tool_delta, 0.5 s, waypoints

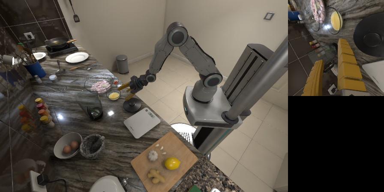R -148 600 625, -76 64 4, 64 76 -2, 73. Camera 754, 0 71 71, 100 1 0

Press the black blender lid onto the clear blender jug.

R512577517500502504502
